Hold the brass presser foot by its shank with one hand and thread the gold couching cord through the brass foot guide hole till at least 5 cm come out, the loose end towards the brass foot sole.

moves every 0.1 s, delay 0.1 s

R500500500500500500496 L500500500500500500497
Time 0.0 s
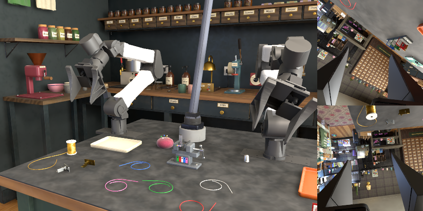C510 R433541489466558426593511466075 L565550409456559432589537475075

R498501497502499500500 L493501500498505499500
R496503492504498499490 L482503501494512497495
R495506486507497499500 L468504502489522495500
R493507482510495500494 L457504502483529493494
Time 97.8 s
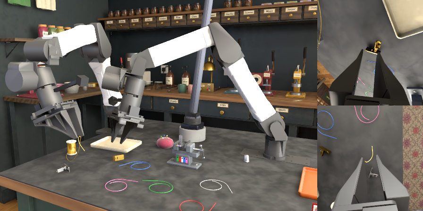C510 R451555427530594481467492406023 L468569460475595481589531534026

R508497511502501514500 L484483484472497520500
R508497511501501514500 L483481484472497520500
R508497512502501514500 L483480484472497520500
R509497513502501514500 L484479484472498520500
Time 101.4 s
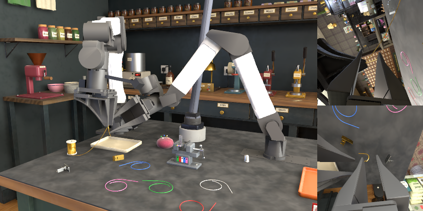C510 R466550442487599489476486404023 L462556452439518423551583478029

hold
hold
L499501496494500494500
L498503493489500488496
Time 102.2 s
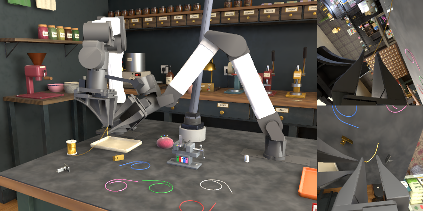C510 R466550442487599489476486404023 L460557450440517422561573469021

L493505490
L494502493
hold
hold
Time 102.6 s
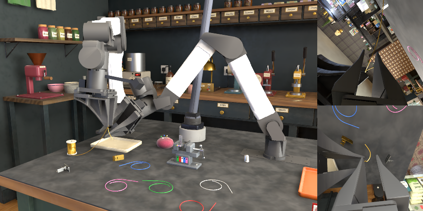C510 R466550442487599489476486404023 L459559447442517421567566465021

hold
L497499500500501501479
hold
hold
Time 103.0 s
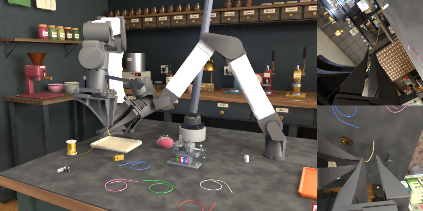C510 R466550442487599489476486404023 L459559446442516420567565464000

hold
L498499501
R499497500 L498499502
R499496499 L497499503
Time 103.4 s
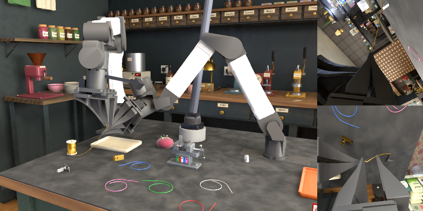C510 R466550442487599489476486404023 L459559446441516421566566464000

R498494499
R499493499 L496499502
R499492499 L496501502
R500492500 L495502503
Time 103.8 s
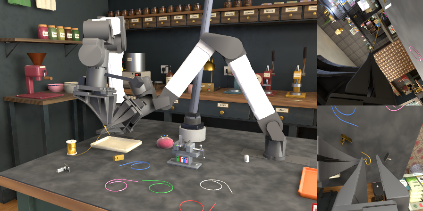C510 R466549441486598488476485404023 L458558447441516421566567465000

R500491502 L495501503
R500491503 L495502504
R500491503 L495501504
R500491503 L495502504
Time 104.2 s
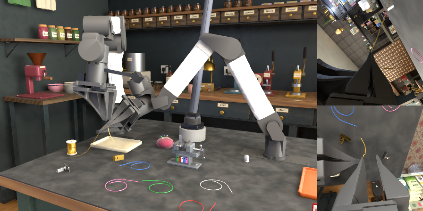C510 R465546441486598487476484404023 L456557448441515421565567464000

R500492503 L496502503
R500494503 L497502502
R500496504
hold
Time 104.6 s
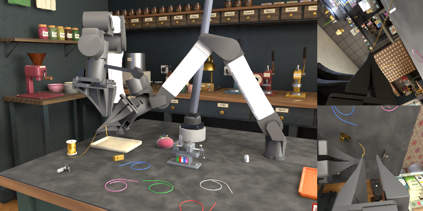C510 R465543441486598487476484404023 L455557448441515421565567464000

hold
hold
hold
hold
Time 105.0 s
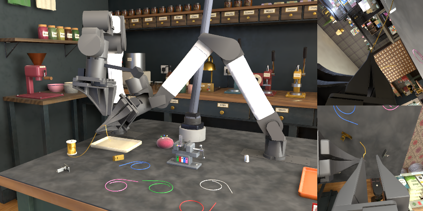C510 R465543442486598488476485404023 L455557448441515421565567464000

hold
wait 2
R500496500 L498500502495502493500
R498492499500500500503 L496498503491504487500
R497490499 L495495504487506482500
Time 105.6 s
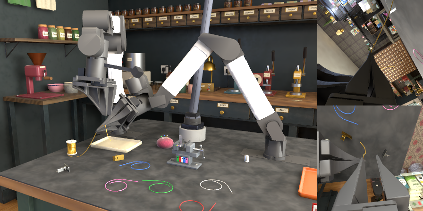C510 R465542441486598488476485404024 L455557449441515421566566463000

R496491501 L495495503484508478500
R496492503501500499500 L497497503483509476500
R496493504501499498500 L497498502482509475500
R496493503501499496500 L498499502482509475500
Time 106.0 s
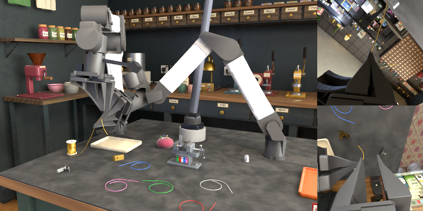C510 R463539441486598487475484405026 L453553449438514423573548451000

R496494502500498495500 L497500502481509475500
R496496500499498494500 L498501502481510474500
R496498500499498494500 L498503501481510474500
R496499500498498494500 L498502501482510474500
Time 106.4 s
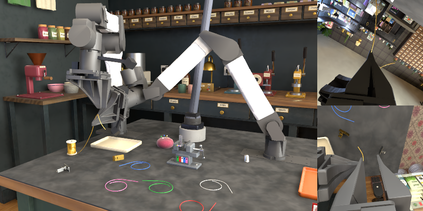C510 R461538441489599486474484405026 L451552450436514425576528441000

R496499500497497494500 L498503501482510474500
R496498500496497494500 L498503501482510475500
R496498499496497494500 L498504501482509475500
L499505501485507480500
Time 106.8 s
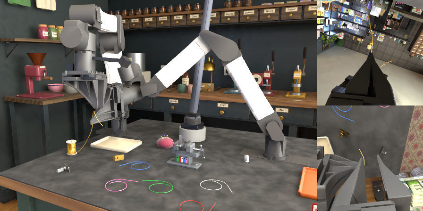C510 R459538442494599485474484405026 L450551450433516427574503433000

hold
R502498498
hold
hold
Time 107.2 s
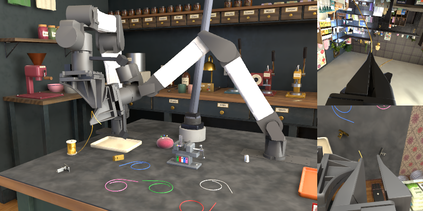C510 R459538441497599484474484405026 L450551450432517428571488430000

hold
R498499504500497504500 L500503500496502493500
R494499508501494509500 L501503499492502490500
R491499512502492514500 L500504499488502486500
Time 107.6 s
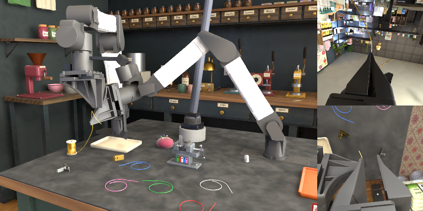C510 R459538442497599484475483405026 L450551450432517428570485430000

R488499514503491517500 L501505500486502484500
R487499515504490519500 L501504499484501483500
R486499515505490519497 L502503499484500482500
R486500515505490520500 L502502498483500482500
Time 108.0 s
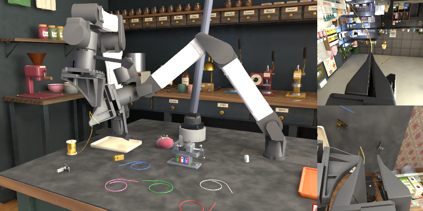C510 R457537444485598484485482403025 L449552450432517428566470431000

R485501515505490520500 L502502498483500482500
R485502514505490520500 L503502497483500482500
R484503511505490520500 L503502497483499482500
R484504510504490521500 L502501498483499483500
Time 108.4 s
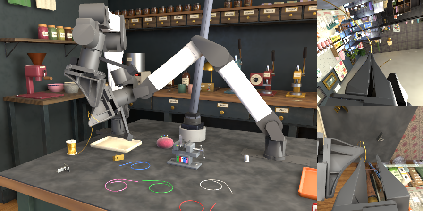C510 R455538448470595486497485401023 L449552450434516426560452436000

R484504508504491520500 L502500498484499483500
R486502506502493516500 L502500498
L502499498491499491500
hold
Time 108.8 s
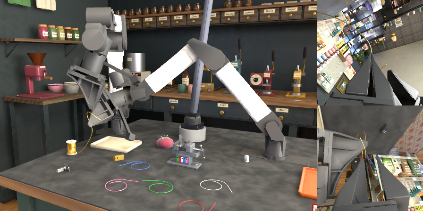C510 R452540451457589488507490401023 L449552450436515425553437443000

hold
hold
L501499499
hold
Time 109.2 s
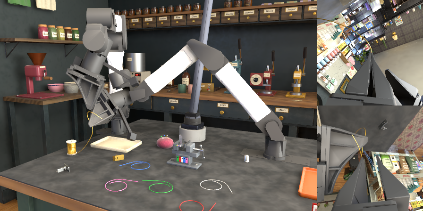C510 R451539451454588487509490401023 L449552450437515424551433445000

R499499499499499501493
R499500502
R500501505
R500503507
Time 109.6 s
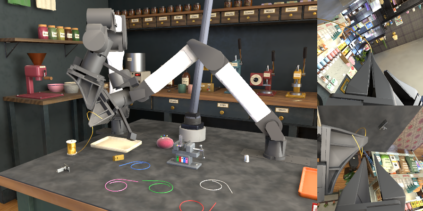C510 R451540451454588487509490401016 L449552450437515424550433445000

R500505507
R498507504
R497507501
R497506499
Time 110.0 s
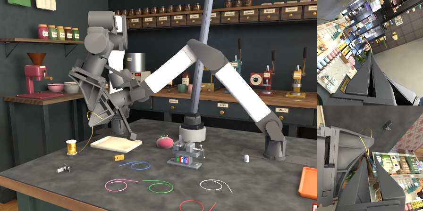C510 R451541454454588488509491401016 L449552450437515424550433445000

R497504497
R498502497
hold
hold
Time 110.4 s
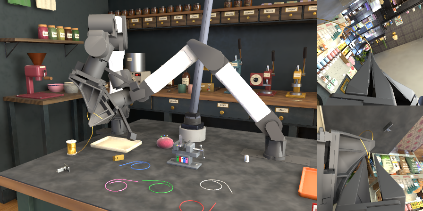C510 R451543454454588487509490401016 L449552450437515424550433445000

hold
R498499499500499501484
hold
hold
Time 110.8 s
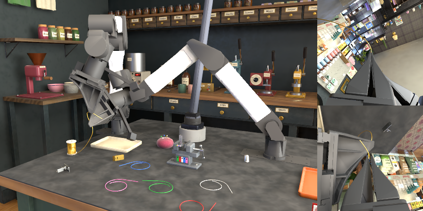C510 R451543454454588487509490401000 L449552450437515424550433445000

hold
L500500500499500500514
hold
hold
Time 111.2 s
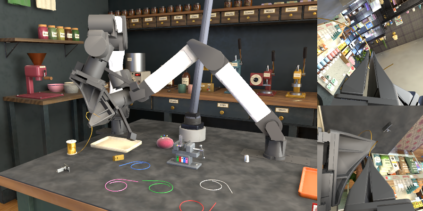C510 R451543454454588487510490401000 L449552450437515424550433445014

hold
L501500500
L504499502
L507498504
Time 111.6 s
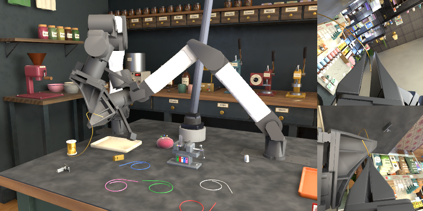C510 R451543454454588487510490401000 L449552450437514424550433446014

L509496508500500500503
L511494510
L511495510500499501497
L511498508
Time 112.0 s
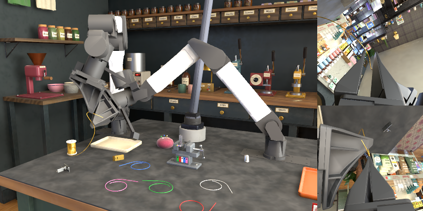C510 R451543454454588487510490401000 L451552452436515425549432445017

L509499505
L506498502
hold
hold
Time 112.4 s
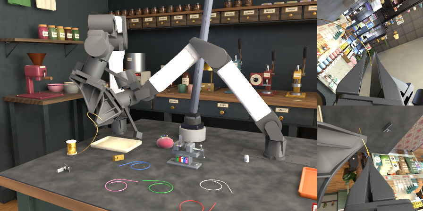C510 R451543454454588487510490401000 L453552454436515424549432445014

L502498500500499501503
hold
hold
hold
hold
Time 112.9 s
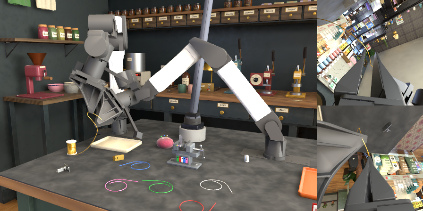C510 R450543454454588487510490401000 L453553454436515424549432446017

L505495504
R499499499499500500500 L509494507501498502503
R503501496499502496500 L510493507506497505500
R508503493499504492500 L509495504512494509500
R512505489498507485500 L509499500519492514500
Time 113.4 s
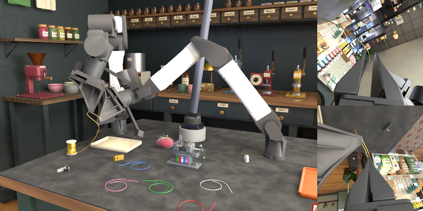C510 R450543454454588487509490401000 L455551456436515424551434444017

R516506488498509480500 L510503499524490518500
R518507488498510476500 L512506499527488520500
R520507488498511474500 L513508498529487522500
R521508489498511473500 L514510498530486523500
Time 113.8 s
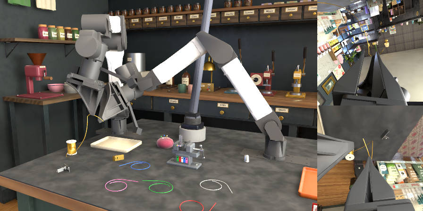C510 R453545450467594488500488401000 L457550456440520423564455438020

R522509490497511473500 L516511497530485524500
R522508490497510473500 L515512498529485524500
R522508490497510473500 L515511498529485524503
R521507489497510473500 L514510499528485525500
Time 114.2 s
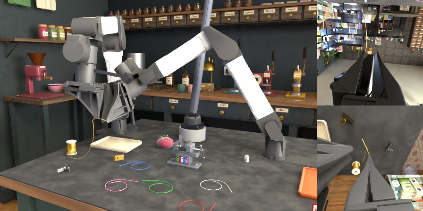C510 R457548449488599490486488402000 L460551454445527421579487440021

R521506488496510473500 L513508499528484526500
R520506488496510473500 L513508499527484527500
R520505487496510473500 L512507498527484527500
R519504487496510473500 L511506498526483528500
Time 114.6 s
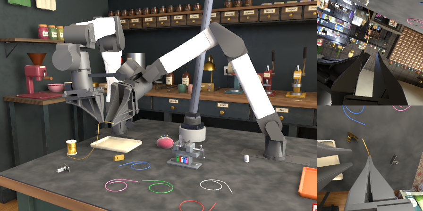C510 R461551447513598488473492404000 L465553453449535421586523455023

R519503486496510474500 L510505498525483529500
R519503486496509474500 L508504499525483530500
R518502486496509474500 L508502499524483531500
R518502486496509474500 L506500499523483532500
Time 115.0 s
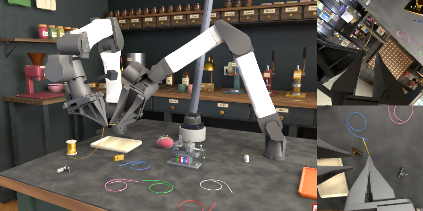C510 R465553445531594485464497407000 L467555452451539422583549473023

R517501485496509475500 L505500499522484533500
R516499486496509477500 L503499500521485531500
R514498486496508479500 L501498500518487530500
R511497488497506483500 L499495501515489525500
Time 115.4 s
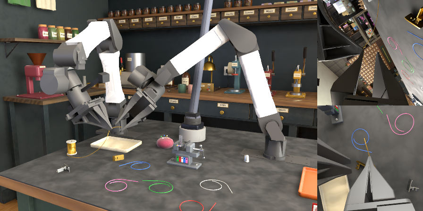C510 R469555443548585480457504410000 L471556451453541422570571495023

R508496489497505487500 L498495501512492520500
hold
hold
hold
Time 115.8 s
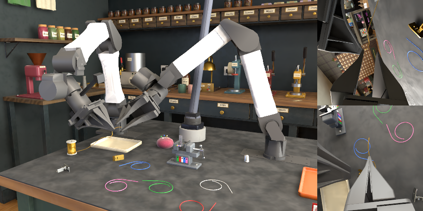C510 R471555440557579476454507412000 L471556451452541422557582508023

hold
R501499498
hold
hold
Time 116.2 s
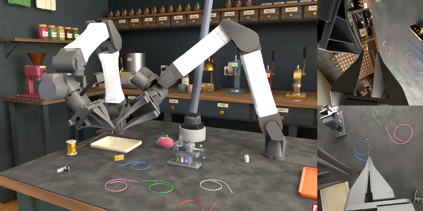C510 R471554440557578476453507412000 L471556451452540422556583509023

hold
hold
hold
hold
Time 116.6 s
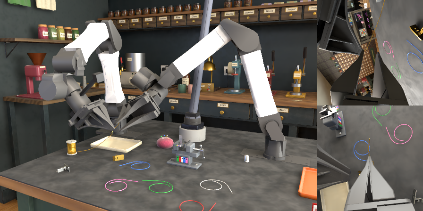C510 R471554440557578476453507412000 L471556451452540422556583509023

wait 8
R503498497
R504496496
R505495495
R505494494
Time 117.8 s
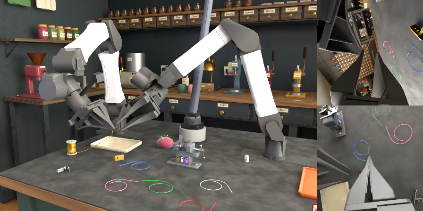C510 R471554440558578476453507412000 L471556451452540422556583509023

R505495495
hold
hold
hold
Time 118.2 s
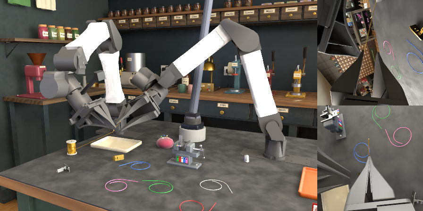C510 R473553438558578475453506412000 L471556451452540422556583509023

hold
L493502495497499504500
L488506490493499505497
L483509486488498506500
L481506483485498506500
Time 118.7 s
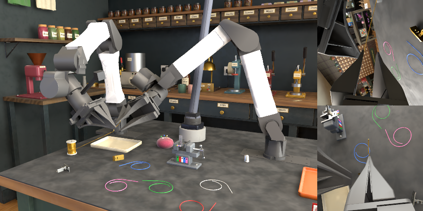C510 R473553438558578475453507412000 L470557451452539422555583508020

L479500483485498507500
L480495483488498508500
L480493483491498507500
L481492485494499506497
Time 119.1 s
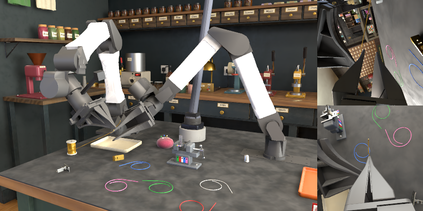C510 R473553438558578475453507412000 L466562446452529417553584499020

L485492488497499504497
L489493492
L493495496499500502500
hold
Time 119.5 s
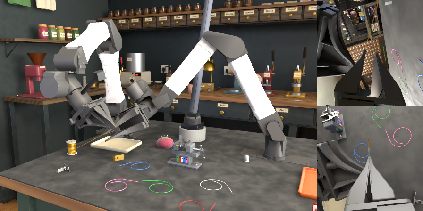C510 R473553438558578475453507412000 L461560442452523415550587496017

hold
L498499500499500500483
hold
hold
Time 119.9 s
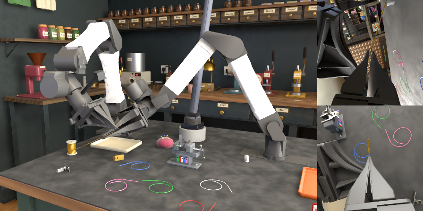C510 R473553438558578475453507412000 L461560442452523415550587495000

L499500500
L499500501
L498500501
L498500501500500501500
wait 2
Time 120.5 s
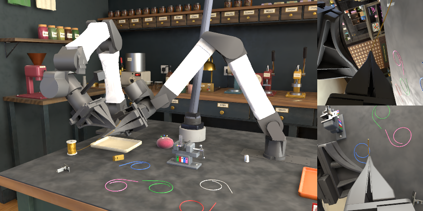C510 R473553438558578475453507412000 L460560442452523415550587495000

hold
L498501501
hold
L498501501
L498500501
hold
